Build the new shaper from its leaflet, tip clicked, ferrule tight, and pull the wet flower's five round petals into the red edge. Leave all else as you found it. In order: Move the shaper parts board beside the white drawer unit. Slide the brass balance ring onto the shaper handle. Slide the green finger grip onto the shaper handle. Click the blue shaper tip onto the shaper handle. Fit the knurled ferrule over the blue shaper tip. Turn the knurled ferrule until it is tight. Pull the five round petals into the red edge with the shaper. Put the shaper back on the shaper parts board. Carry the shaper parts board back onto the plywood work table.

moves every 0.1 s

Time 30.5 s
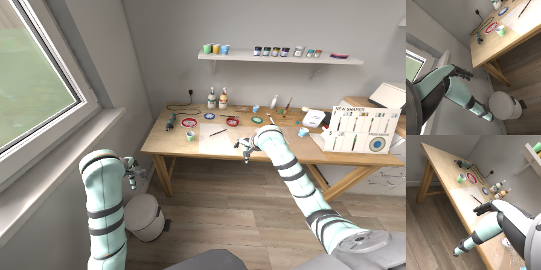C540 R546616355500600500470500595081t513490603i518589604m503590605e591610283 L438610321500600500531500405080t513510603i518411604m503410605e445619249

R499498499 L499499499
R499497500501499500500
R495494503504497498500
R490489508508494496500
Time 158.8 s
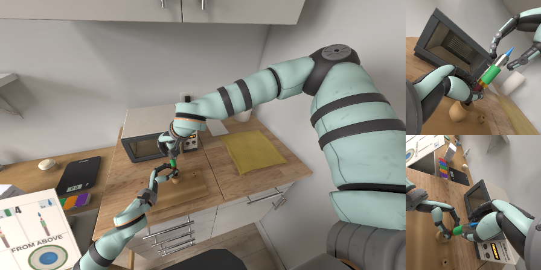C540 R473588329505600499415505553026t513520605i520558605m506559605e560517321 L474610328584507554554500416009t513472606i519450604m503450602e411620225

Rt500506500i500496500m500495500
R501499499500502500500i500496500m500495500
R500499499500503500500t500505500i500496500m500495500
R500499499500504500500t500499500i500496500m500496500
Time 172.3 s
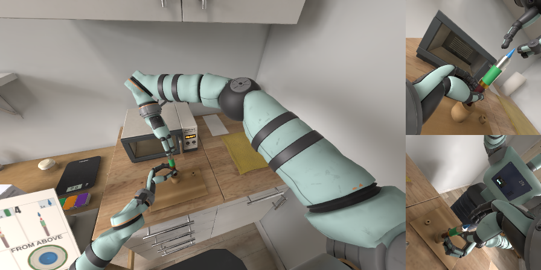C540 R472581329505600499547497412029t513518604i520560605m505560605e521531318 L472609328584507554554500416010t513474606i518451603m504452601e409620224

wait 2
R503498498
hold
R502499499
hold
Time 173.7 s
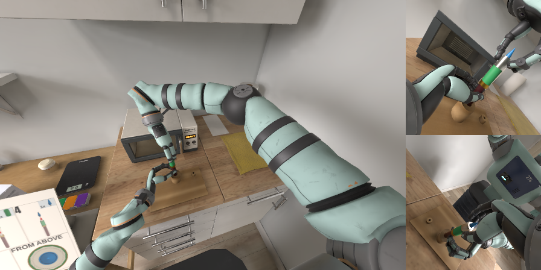C540 R472588328505600501547499412029t513518604i520560605m505560605e523536320 L472609328584507554554500416010t513474606i518451603m504452601e409620224

hold
hold
Rt500502500i500497500m500498500
R501498499500501500500t500508500i500491500m500492500
Rt500502500i500499500m500499500
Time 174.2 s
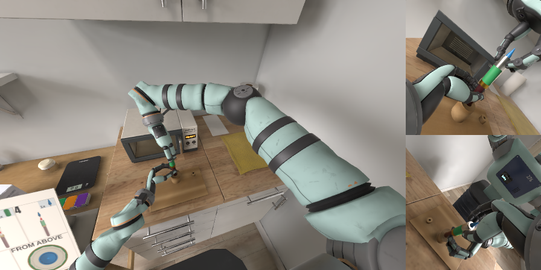C540 R472588328505600501546499411021t513522604i520555606m505556605e523536321 L472609328584507554554500416010t513474606i518451603m504452601e409620224

R501499499500501500500t501507499i499497499m500497499
R501499499500502500500t500502500i500496500m500497500
R501499498500505500500t500503500
R501499498501511500500t500497500m500496500
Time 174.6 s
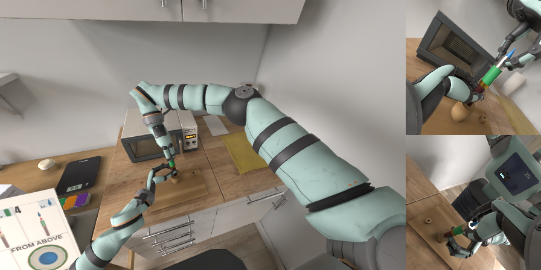C540 R472588328505600501540499409016t513524604i520552606m505553605e524537321 L472609328584507554554500416010t513474606i518451603m504452601e409620224

R502499499501516500500t500501500i500499500m500500499
R502499499501519500500t501508498i499497499m500498499
R502499499501521501500t501514496i499495497m500496498
R501499499501523501500t501514496i499494498e520520507
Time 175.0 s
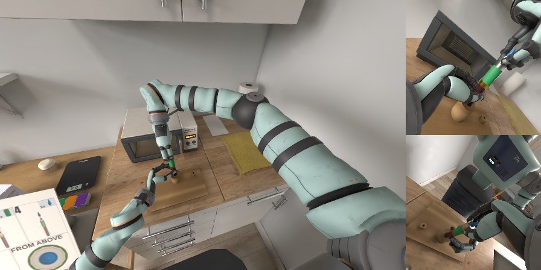C540 R472588328505600502512501401012t512526604i520551605m505552604e531542324 L472609328584507554554500416010t513474606i518451603m504452601e409620224

R501499499501526500500t502513496i499493498m500494498
R501498499501528500500t502510498i499495499m499495499
R501498499501528501500t503507499i499496499m499496499
R501499499501527501500t504508498
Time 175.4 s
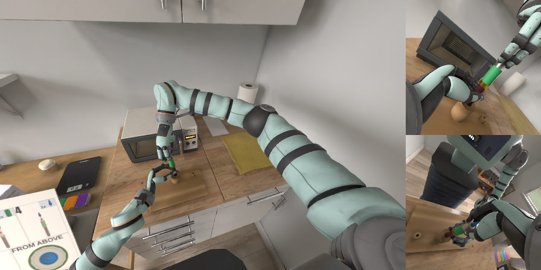C540 R472588328505600502475503403012t510526604i520550605m505552605e541551327 L472610328584507554554500416010t513474606i518451603m504452601e409620224

R501499499501527501500
R501499499501528500500t505508498
R501499499501528500500
R501499499501528501500
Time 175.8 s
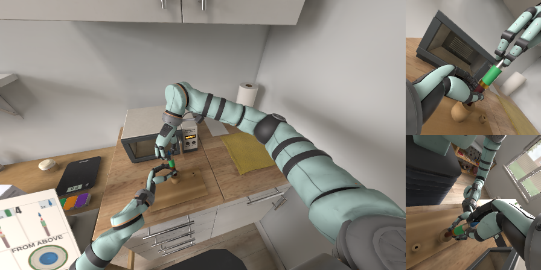C540 R472588328505600502434505425012t510526604i520550605m505552605e550558327 L472610328584507554554500416010t513474606i518451603m504452601e409620224

R501499498501527501500
R501499499501523501500
R500498499500518500500
R500498499500510500500
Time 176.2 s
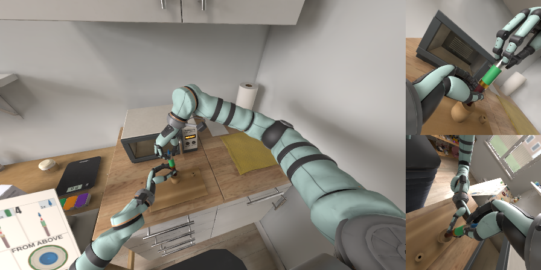C540 R472588328505600501414505449011t514527604i520548605m505552605e557563327 L472610328584507554554500416010t513473606i518450604m504451602e409620224

R500499499t501510497m500493497
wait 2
Rt500505499i500499500m500497499
Rt500499500i500501500m500500501
Rm500501500
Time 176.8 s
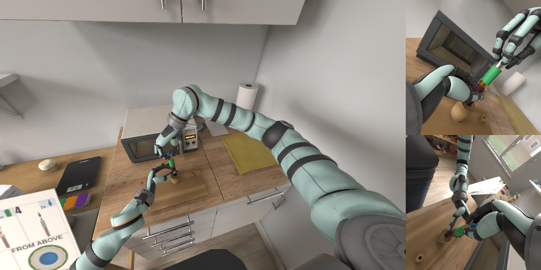C540 R472588328505600501414505450012t514526604i520549605m505552605e557563326 L472610328584507554554500416010t513473606i518450604m504451602e409620224

Rt500499500i500502500m500502500
Rt500498500i500502500m500503500
Rt500497500i500503500m500503500
Rt500491500i500510500m500508500
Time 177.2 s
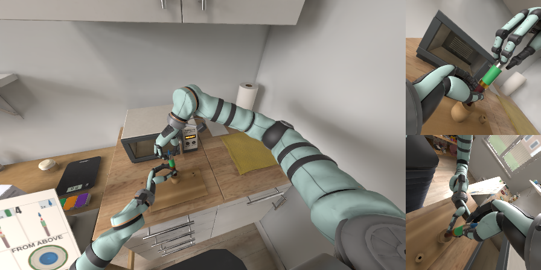C540 R472588328505600501414505450017t514523604i520551605m505555605e557563327 L472610328584507554554500416010t513474606i518450604m504451602e409620224

Rt499493500i500510501
Ri500508501
Ri500504500
Ri500502500
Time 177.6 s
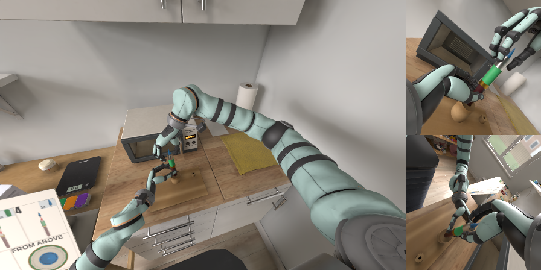C540 R472588328505600501414505450032t513517604i520561605m505562605e557563327 L472610328584507554554500416010t513474606i518450604m504451602e409620224

hold
R500494499
R500487499
R500478499
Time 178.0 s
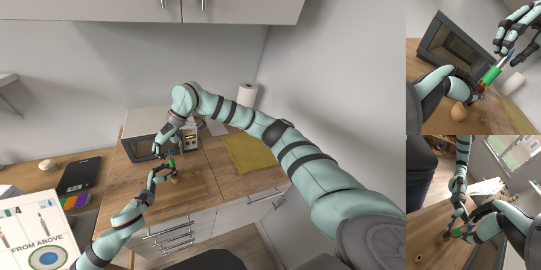C540 R472585328505600501414505450033t513516604i520562605m505562605e557562327 L472610328584507554554500416010t513474606i518450604m504451602e409620224

R500469498e493485503
R507467497e501486502
R521470495
R537474493500500501500
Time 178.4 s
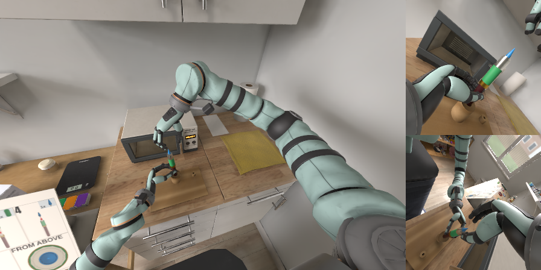C540 R478572326504600502414504450033t513516604i520562605m505562605e559555327 L472610328584507554554500416010t513474606i518450604m504451602e409620224

R550480491499500502500
R556484490
R557484490499500501500
R553485491
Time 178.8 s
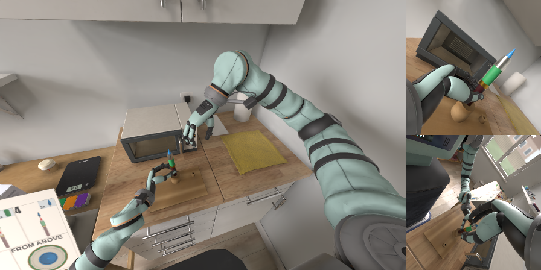C540 R501564323501600501413501450033t513516604i520562605m505562605e580554323 L472610328584507554554500416010t513474606i518450604m504451602e409620224

R548487491499500500500
R540489492499500500500
R532490493
R524492495
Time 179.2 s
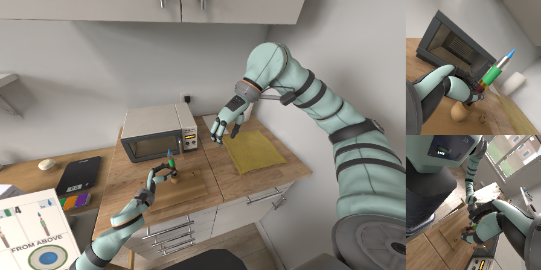C540 R518560320500600501413501450033t513516604i520562605m505562605e596551315 L472610328584507554554500416010t513474606i518450604m504451602e409620224

R517495496499499500500
R509497497e505501496
R503498498
hold
hold
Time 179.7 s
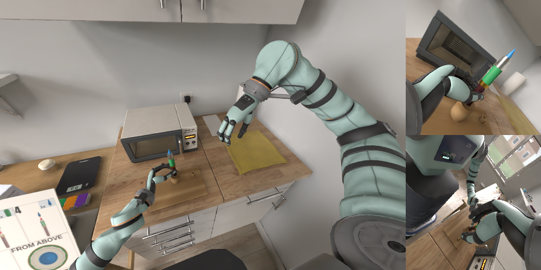C540 R521559320500600500414500450033t513516604i520562605m505562605e599551312 L472610328584507554554500416010t513474606i518450604m504451602e409620224

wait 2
R499498499
hold
R499499499
hold
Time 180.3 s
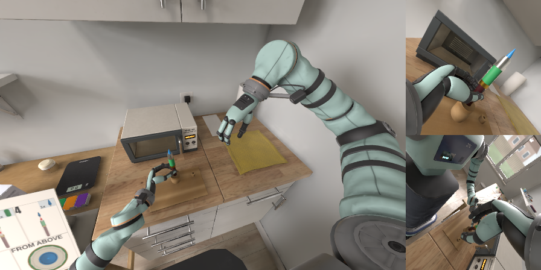C540 R521559320500600500414500450033t513516604i520562605m505562605e599551313 L472610328584507554554500416010t513474606i518450604m504451602e409620224

hold
L500492499
L500485499
L500482498
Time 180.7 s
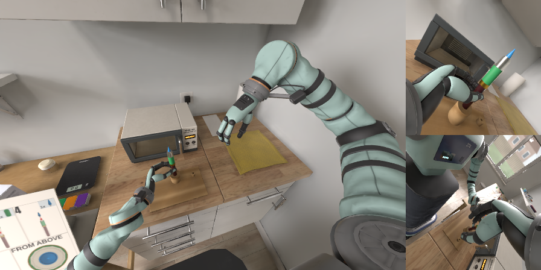C540 R521559320500600500414500450033t513516604i520562605m505562605e599551313 L472606328584508554554500416010t513474606i518450604m504451602e408619225

L499481498
L500477499
L500474499e491492513
L500473499e490491514
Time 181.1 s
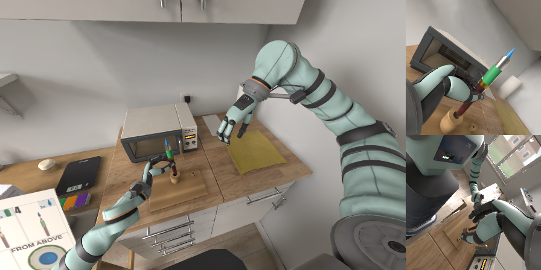C540 R521559320500600500414500450033t513516604i520562605m505562605e599551313 L472596328584508554554500416010t513474606i518450604m504451602e405616229

L500473499e492492514
L500478499e495494511
L500485498e497495507
L499492498
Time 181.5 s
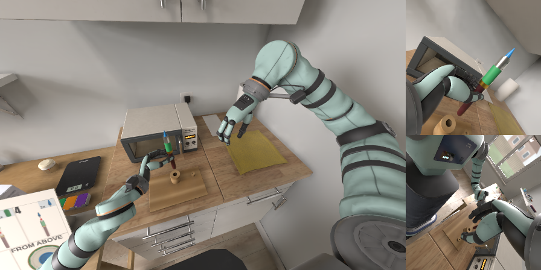C540 R521559320500600500414500450033t513516604i520562605m505562605e599551313 L472589328584508554554500416010t513474606i518450604m504451602e402614234

hold
L500498499
hold
hold
B496505500
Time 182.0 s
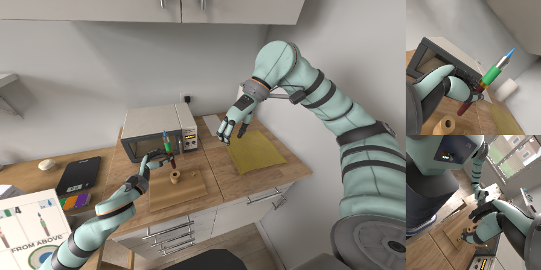C540 R521560320500600500414500450033t513516604i520562605m505562605e599551313 L472588328584507554554500416010t513474606i518450604m504451602e402613234

B490515500
B483525500
B477533500
B472541500
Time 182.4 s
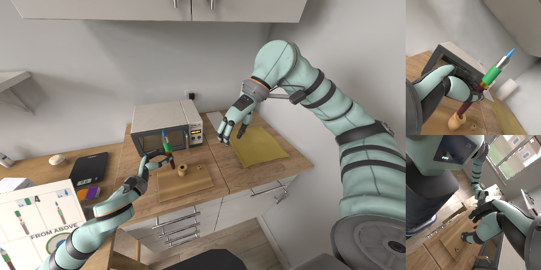C540 R520559319500600500414500450033t513516604i520562605m505562605e600551314 L471588327584507554554500416010t513474606i518450604m504451602e402613234

B468547500
B465551500
B465552500
B465552500
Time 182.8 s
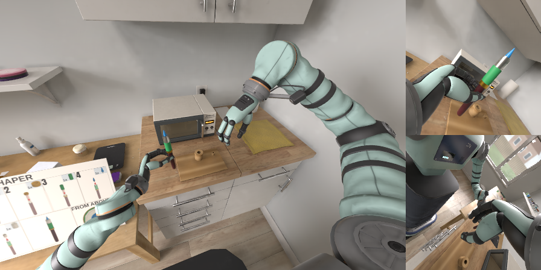C540 R521559320500600500414500450033t513516604i520562605m505562605e601551316 L472588328584507554554500416010t513474606i518450604m504451602e404613237

B467549500
B470543500
B475536500
B481528500
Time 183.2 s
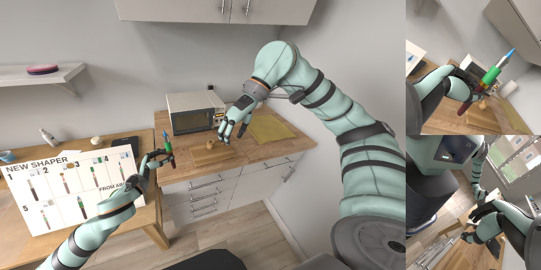C540 R521559320500600501414501450033t513516604i520562605m505562605e600551314 L472588328584507554554500416010t513474606i518450604m504451602e403613236

B488518500
B495508500
B499504500
B500507500
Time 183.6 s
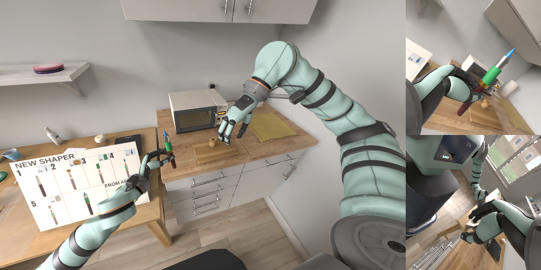C540 R521560320500600500413500450033t513516604i520562605m505562605e599551313 L472589328584508554554500416010t513474606i518450604m504451602e402613234

B500512500
B500518500
B500524500
B500529500
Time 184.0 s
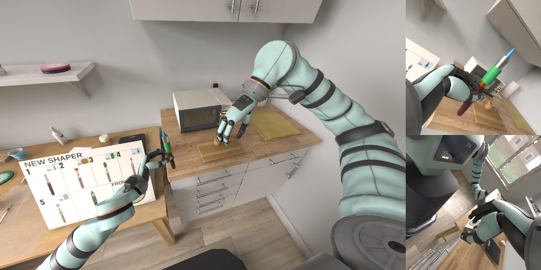C540 R521559320500600500414500450033t513516604i520562605m505562605e600551314 L471588328584507554554500416010t513474606i518450604m504451602e403613234

B500534500
B500539500
B500543500
B500548500
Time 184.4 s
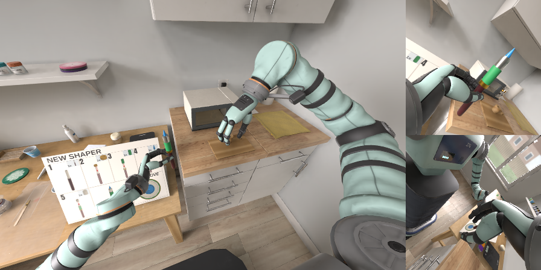C540 R521560320500600500414500450033t513516604i520562605m505562605e601551313 L472589328584508554554500416010t513474606i518450604m504451602e404613234

B500552501
B500556501
B500559500
B500562500
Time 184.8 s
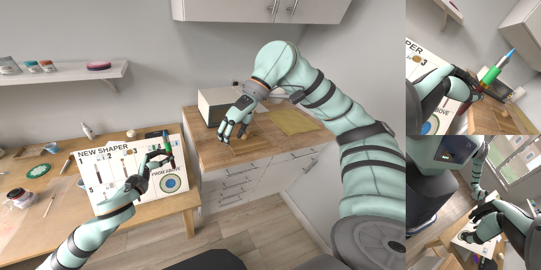C540 R521559320500600500414500450033t513516604i520562605m505562605e602551314 L472589328584507554554500416010t513474606i518450604m504451602e405613235

B500565500
B500568500
B500570500
B500571500
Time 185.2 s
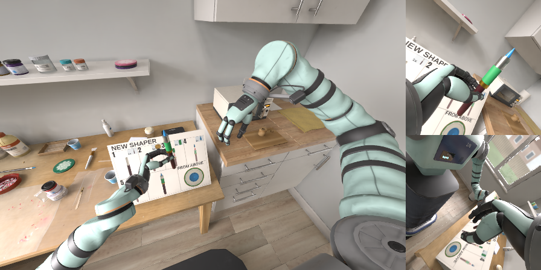C540 R521559320500600500414500450033t513516604i520562605m505562605e603551314 L472588328584507554554500416010t513474606i518450604m504451602e405613235

B500572500
B500574500
B500574500
B500573500
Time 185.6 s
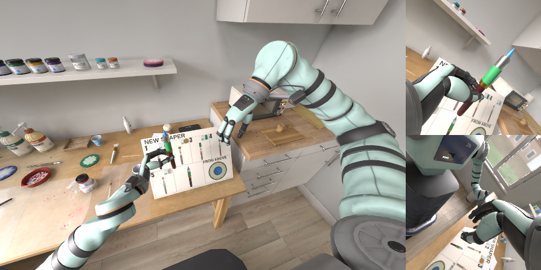C540 R521560320500600500414500450033t513516604i520562605m505562605e599551313 L472589328584507554554500416010t513474606i518450604m504451602e402613234

B500572500
B500572500
B500571500
B500568500
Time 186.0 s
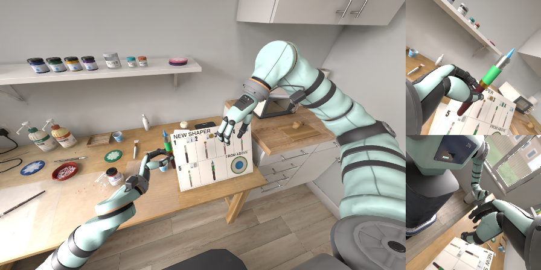C540 R521559320500600500414500450033t513516604i520562605m505562605e603551314 L472589328584507554554500416010t513474606i518450604m504451602e406613235

B500566501
B500564501
B500561500
B500558500
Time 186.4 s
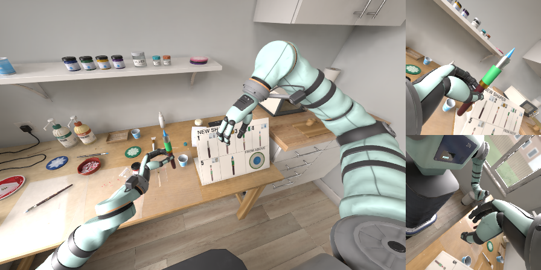C540 R521559320500600500414500450033t513516604i520562605m505562605e603551314 L472589328584507554554500416010t513474606i518450604m504451602e406613235

B500554500
B500550500
B500546500
B500541500
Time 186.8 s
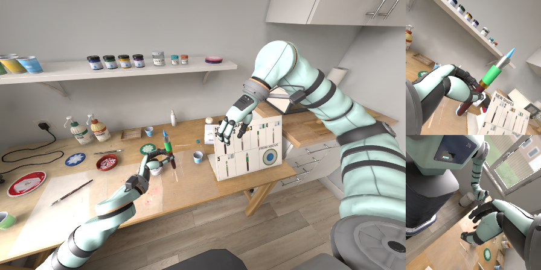C540 R521559320500600500414500450033t513516604i520562605m505562605e602551314 L472589328584507554554500416010t513474606i518450604m504451602e405613235

B500536500
B500531500
B500526500
B500521500
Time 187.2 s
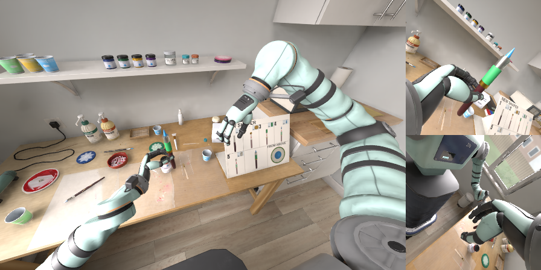C540 R521559320500600500414500450033t513516604i520562605m505562605e601551313 L472589328584507554554500416010t513474606i518450604m504451602e404613235

B500516500
B500510500
B500505500
B503505500
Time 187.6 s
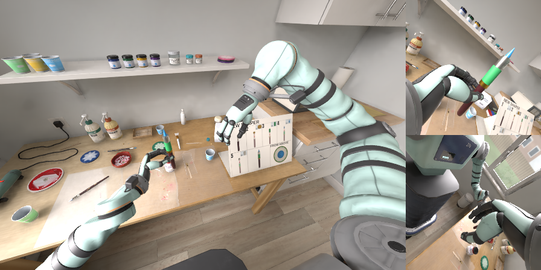C540 R521559320500600500414500450033t513516604i520562605m505562605e600551313 L472589328584507554554500416010t513474606i518450604m504451602e403613234

B509512500
B516522500
B522531500
B528539500
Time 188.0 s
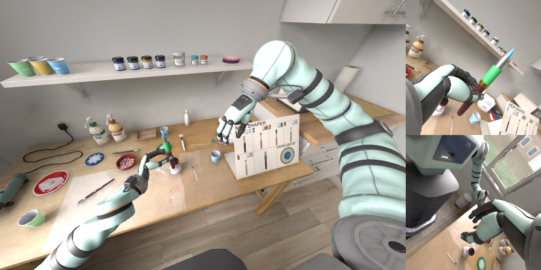C540 R520560320499600500414500450033t513516604i520562605m505562605e596551314 L470588328584508554554500416010t513474606i518450604m504451602e399613234

B532546500
B535550500
B536551500
B536551500
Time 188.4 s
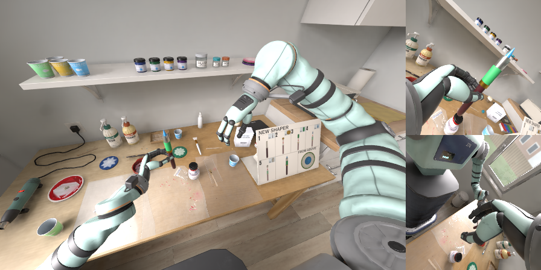C540 R521560320500600500414500450033t513516604i520562605m505562605e603551312 L472589328584507554554500416010t513474606i518450604m504451602e406613233

B534548500
B531544500
B526537500
B520529500
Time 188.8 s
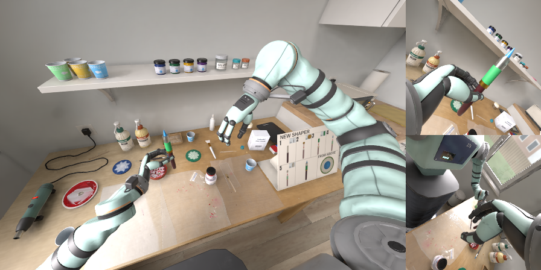C540 R522559319500600500414500450033t513516604i520562605m505562605e601551312 L472589327584507554554500416010t513474606i518450604m504451602e404613233

B513519500
B506509500
hold
hold
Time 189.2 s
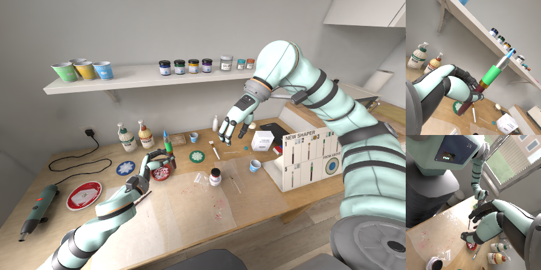C540 R522559319500600500414500450033t513516604i520562605m505562605e600551312 L472588327584507554554500416010t513474606i518450604m504451602e403614234

hold
hold
hold
hold
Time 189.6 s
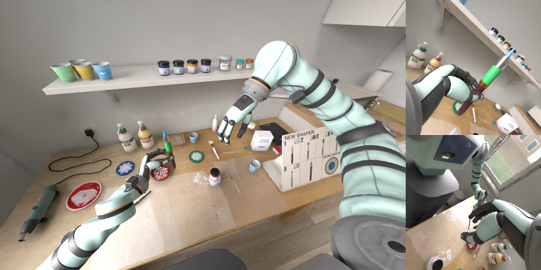C540 R521560320500600500414500450033t513516604i520562605m505562605e599551313 L472589328584507554554500416010t513474606i518450604m504451602e402613234

hold
hold
hold
L492496499501499505500
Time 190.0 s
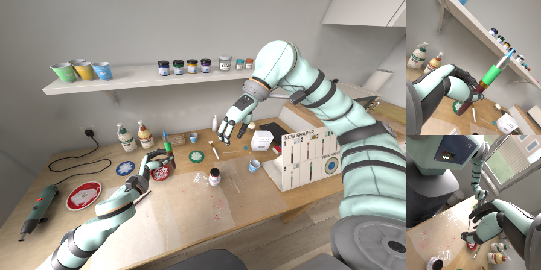C540 R521559320500600500414500450033t513516604i520562605m505562605e599551313 L471588328584508554554501416010t513474606i518450604m504451602e402613234

L482494499501498510500
L474493499502496515500
L467491499503495520500
L460488498503495525500e461462500
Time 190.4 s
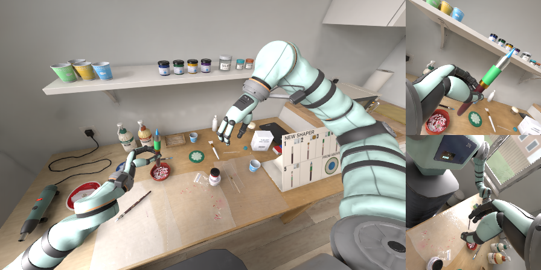C540 R521559320500600500414500450033t513516604i520562605m505562605e599551313 L459586328576527559557518420010t513474606i518450604m504451602e392606234

L454487498503494530500e458453498
L449488499502494535500e460447495
L447489500500494538500e464443492
L448490500498495540500e471441492
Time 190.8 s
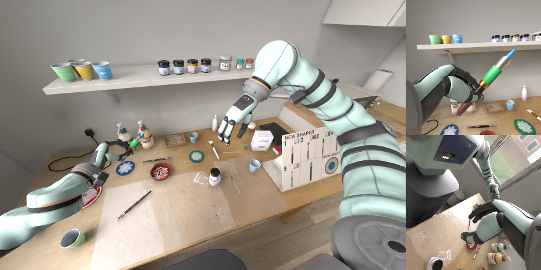C540 R521559320500600500414500450033t513516604i520562605m505562605e599551313 L436583328546560566545548425010t513474606i518450603m504452601e375583231

L451492500497496540500e479444493
L453494500495496540500
L455495500493496540500
L456496500491497540500
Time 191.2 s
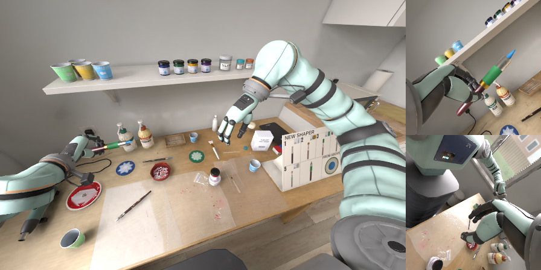C540 R521559320500600500414500450033t513516604i520562605m505562605e599551313 L413582329498580561515560422010t513474606i518450603m504452601e368561228

L457498501489498540500
L458499501487500539500
L459499501485500538500
L459500501483501537500e501482506
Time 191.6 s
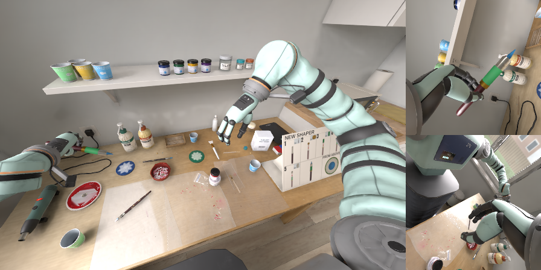C540 R521559320500600500414500450033t513516604i520562605m505562605e599551313 L395582329456577547487546412010t513474606i518450603m504452601e367551228

L460502501481501536500e502485509
L460510501480501535500e502494510
L460521501481501532500e502503511
L465534501484502526500
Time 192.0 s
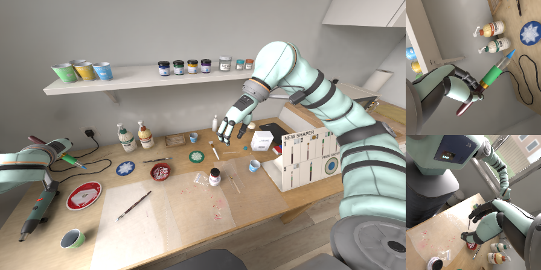C540 R521560320500600500414500450033t513516604i520562605m505562605e599551313 L373589329419552527470502405010t513474606i518450603m504452601e367547232

L470545500487502519500
L476551500491501513500
L480553499493501509500
L484549498494501506500
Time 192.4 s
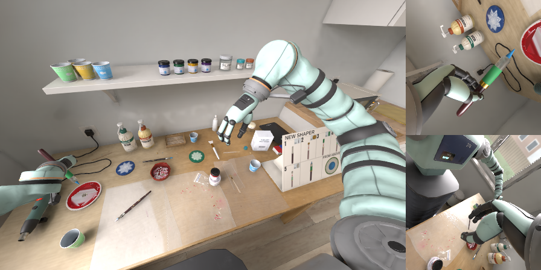C540 R521559320500600500414500450033t513516604i520562605m505562605e600551312 L362610329410539522470483406010t513474606i518450603m504452601e369557235

L486543499495501505500e505520508
L489535499496501504500e506518510
L492528499497501503500e505515508
L495520499498500502500
